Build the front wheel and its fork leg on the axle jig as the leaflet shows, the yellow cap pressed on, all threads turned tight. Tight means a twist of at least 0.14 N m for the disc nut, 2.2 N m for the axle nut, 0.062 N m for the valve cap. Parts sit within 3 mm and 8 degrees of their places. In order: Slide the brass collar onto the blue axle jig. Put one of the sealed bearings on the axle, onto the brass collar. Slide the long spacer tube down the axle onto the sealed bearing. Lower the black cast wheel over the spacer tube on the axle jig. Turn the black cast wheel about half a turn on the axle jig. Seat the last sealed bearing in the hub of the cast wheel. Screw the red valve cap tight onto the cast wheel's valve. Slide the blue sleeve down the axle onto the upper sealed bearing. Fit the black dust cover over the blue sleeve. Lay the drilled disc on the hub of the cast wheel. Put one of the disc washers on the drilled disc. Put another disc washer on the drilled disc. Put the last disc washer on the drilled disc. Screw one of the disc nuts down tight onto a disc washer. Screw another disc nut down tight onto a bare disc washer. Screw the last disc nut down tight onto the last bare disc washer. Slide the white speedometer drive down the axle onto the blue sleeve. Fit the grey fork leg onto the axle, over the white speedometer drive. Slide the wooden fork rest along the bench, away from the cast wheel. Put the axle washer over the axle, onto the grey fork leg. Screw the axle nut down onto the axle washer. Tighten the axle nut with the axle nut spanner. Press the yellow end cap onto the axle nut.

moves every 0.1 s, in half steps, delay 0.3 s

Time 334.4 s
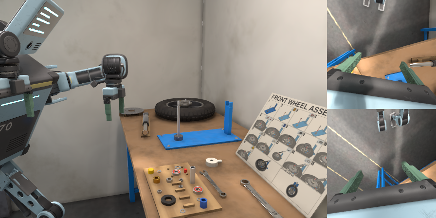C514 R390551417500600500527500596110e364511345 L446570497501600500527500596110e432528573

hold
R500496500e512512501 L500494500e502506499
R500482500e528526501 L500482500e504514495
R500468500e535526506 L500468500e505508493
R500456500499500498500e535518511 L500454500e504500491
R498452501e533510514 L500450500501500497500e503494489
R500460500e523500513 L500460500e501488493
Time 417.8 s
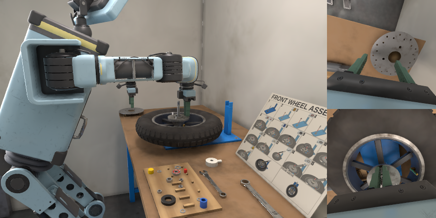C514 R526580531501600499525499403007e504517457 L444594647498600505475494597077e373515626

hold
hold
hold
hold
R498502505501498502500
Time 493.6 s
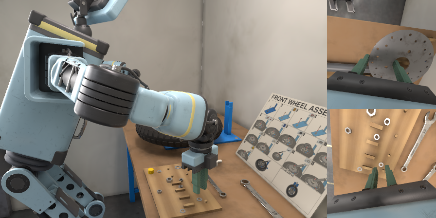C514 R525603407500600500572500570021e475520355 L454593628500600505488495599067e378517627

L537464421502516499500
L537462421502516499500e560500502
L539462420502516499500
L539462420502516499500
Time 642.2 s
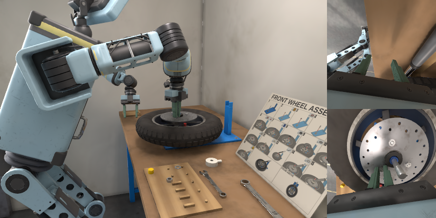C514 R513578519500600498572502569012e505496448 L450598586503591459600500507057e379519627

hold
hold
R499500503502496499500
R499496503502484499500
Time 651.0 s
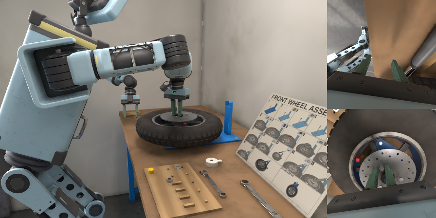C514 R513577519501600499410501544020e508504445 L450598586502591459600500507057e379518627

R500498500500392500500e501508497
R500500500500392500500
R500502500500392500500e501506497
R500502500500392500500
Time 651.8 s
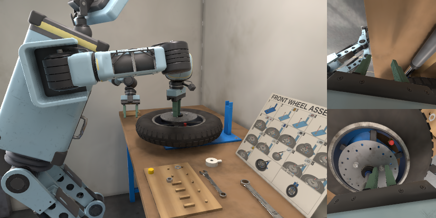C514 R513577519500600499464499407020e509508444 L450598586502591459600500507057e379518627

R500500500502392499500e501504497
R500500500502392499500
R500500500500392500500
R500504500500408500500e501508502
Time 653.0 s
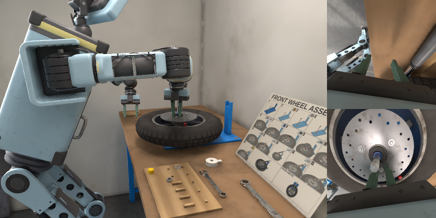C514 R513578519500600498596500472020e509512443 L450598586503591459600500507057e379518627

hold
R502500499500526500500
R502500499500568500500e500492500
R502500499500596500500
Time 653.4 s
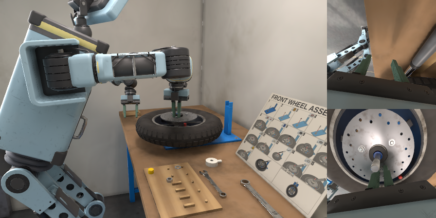C514 R513578519500600498596500473012e509512443 L450598586503591459600500507057e379518627

R502500499500604500500e499490503
R502500499500606500500
R500500500500606500500
R500500500499606498500e499494503
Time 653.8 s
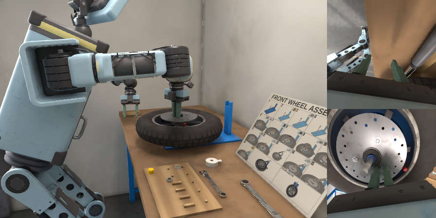C514 R513578519500600499568499427012e509511443 L450598586503591459600500507057e379518627

R500500500499604498500
R502500499500604500500e499490503
R502500499500606500500
R502500499498606501500
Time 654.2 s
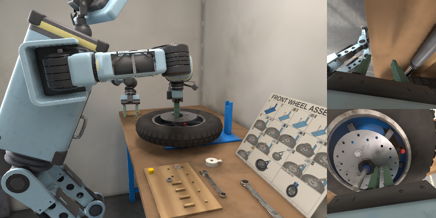C514 R513578519500600499495499400012e509510443 L450598586503591459600500507057e379518627

R501500502498606501500e498492505
R501500502499606498500
R501500502499606498500e497488504
R503500501500604500500
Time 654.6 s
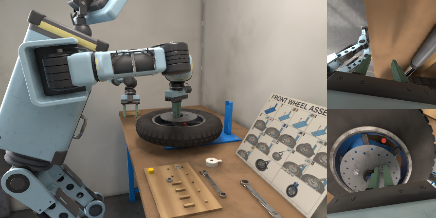C514 R513578519500600499424499435012e509509443 L450598586502591459600500507057e379518627

R503500501500604500500e498488501
R503500501500606500500
R501500502499606498500
R501500502499606498500e496486502
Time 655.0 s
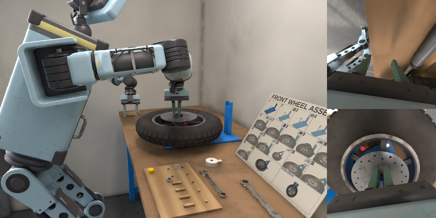C514 R513578519500600499400500509012e508507444 L450598586503591459600500507057e379518627

R501500502500606500500
R501500502500604500500e497486506
R501500502499604498500
R501500502499606498500
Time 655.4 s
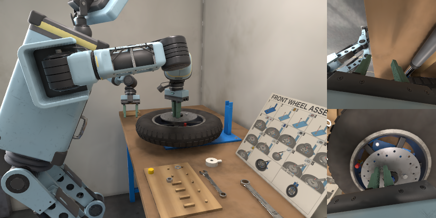C514 R513578519500600498438501578012e508504445 L450598586503591459600500507057e379518627

R501500502500606500500e496484505
R501500502500606500500
R501500502499606498500
R501500502499580498500e496486505
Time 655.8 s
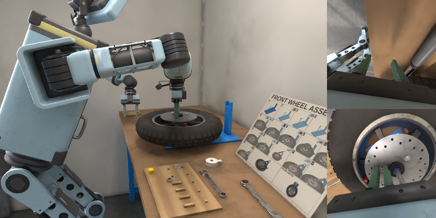C514 R513578519500600498513502599012e507502446 L450598586502591459600500507057e379518627

R501500502500538500500
hold
hold
hold
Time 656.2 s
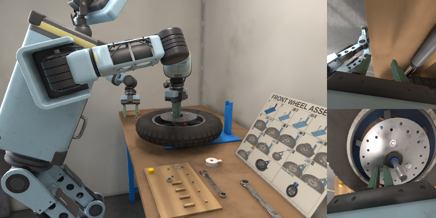C514 R513578519500600498571502570012e506499447 L450598586502591459600500507057e379518627

R501500502500500500510
R501500502500500500508
hold
R501500502502498499500
R499496503502490499500
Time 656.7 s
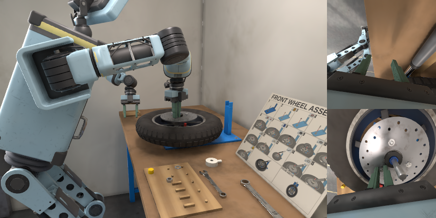C514 R513578519500600498573502569012e506499447 L450598586503591459600500507057e379518627

R499490503500474500500
R499488503500448500500
R501494502503418501500e503506494
R501498502503398501500
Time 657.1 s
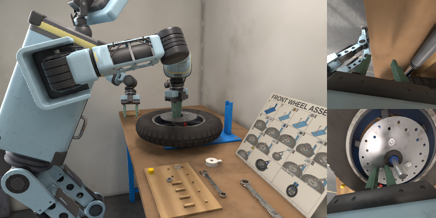C514 R513578519500600498571501570020e506499447 L450598586502591459600500507057e379518627

R499500503500390500500
R498500501500390500500e504516498
R499500503501390502500
R501500502501390502500e503512496
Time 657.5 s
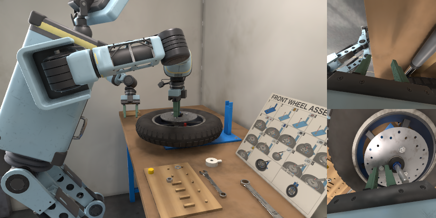C514 R513577519500600498523501597020e507500446 L450598586502591459600500507057e379519627

R500502500500392500500
R500498500502392499500e503508496
R500500500501392502500
R500500500500392500500e502508495
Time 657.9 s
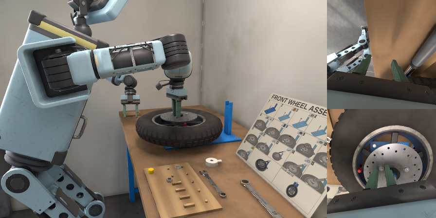C514 R513577519500600498443501582020e508503445 L450598586502591459600500507057e379518627

R500502500500392500500
R500500500500392500500e501506497
R500500500500392500500
R500500500500392500500
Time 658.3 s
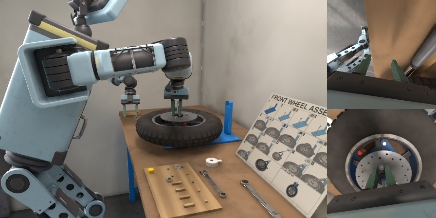C514 R513577519500600499401500514020e508506444 L450598586502591459600500507057e379518627

R500502500500392500500e501506497
R500500500501392502500
R500500500501392502500
R500502500500392500500e501508497
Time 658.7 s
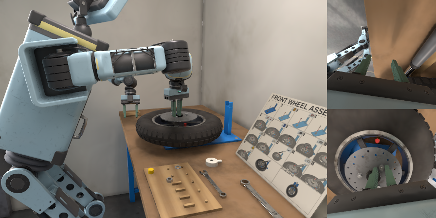C514 R513577519500600499423499437020e509508444 L450598586503591459600500507057e379518627

R500500500500392500500
R500498500500392500500e500502500
R500500500502392499500
R500500500502392499500
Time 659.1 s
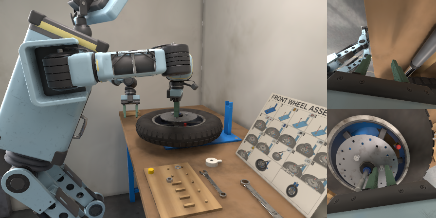C514 R513577519499600499494499400020e509510443 L450598586502591459600500507057e379518627

R500500500500392500500e500504500
R500504500500408500500
R500510500500438500500
R500512500498466501500
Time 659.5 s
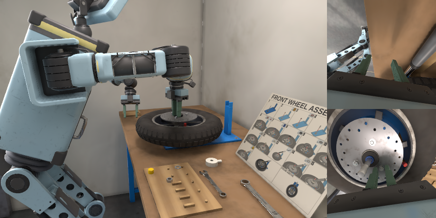C514 R513577519500600499569499428020e509511443 L450598586503591459600500507057e379518627

R500504500500486500500
hold
hold
R500500500500500500480
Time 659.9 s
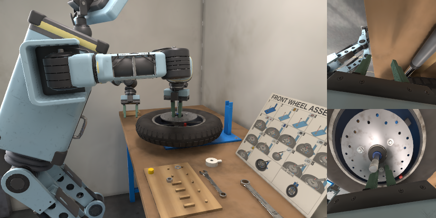C514 R513578519500600498596500471020e509513443 L450598586502591459600500507057e379518627

hold
hold
hold
R502500499500524500500e500494500
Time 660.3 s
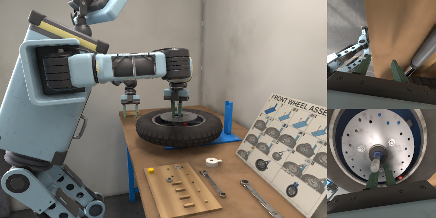C514 R513578519500600499596500472013e509513443 L450598586502591459600500507057e379518627

R502502499500562500500
R502502499500588500500e500494500
R502500499500596500500
R500500500500598500500
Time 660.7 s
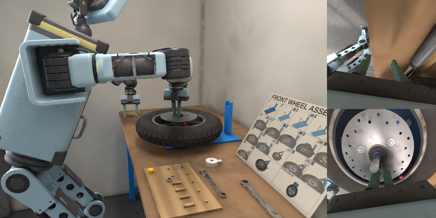C514 R513578519500600499594500466012e509512443 L450598586502591459600500507057e379518627

R500500500500598500500e500494500
R500500500500596500500
R502500499500596500500
R502500499500596500500e499492503
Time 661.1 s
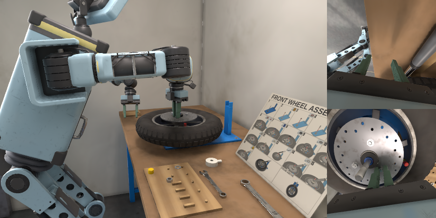C514 R513578519500600499549499413012e509512443 L450598586502591459600500507057e379518627

R502500499498598501500
R500500500498598501500
R500500500499596498500e499490503
R501500502499596498500
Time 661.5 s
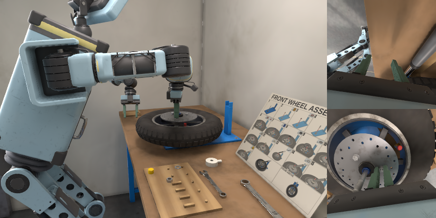C514 R513578519500600499478499402012e509510443 L450598586503591459600500507057e379518627

R503500501500598500500e499490503
R502500499500598500500
R502500499500596500500
R501500502500596500500e497488504
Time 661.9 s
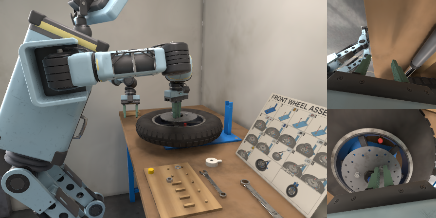C514 R513578519500600499418500443012e509509444 L450598586502591459600500507057e379518627

R501500502499598498500
R503500501499576498500
R502500499500538500500
hold
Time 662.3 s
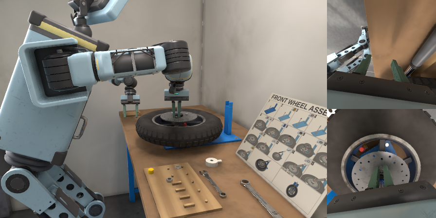C514 R513579519500600499401500513012e508507444 L450598586503591459600500507057e379518627

hold
R502500499500498500500
R502500499500496500500
R504500498500492500500
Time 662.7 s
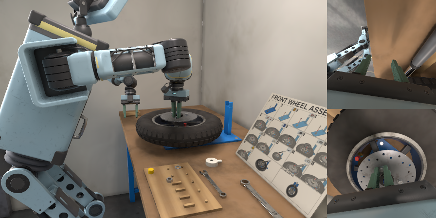C514 R513579519500600499411501545013e508507444 L450598586502591459600500507057e379518627

R505500497500490500500
R507500496499490498500
R509500495499488498500
R509500495499490498500
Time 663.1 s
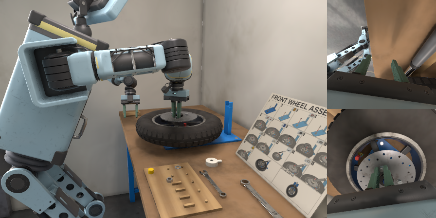C514 R513579519500600499409500543012e508507444 L450598586503591459600500507057e379518627

R510500497499494498500
R510500497
hold
hold
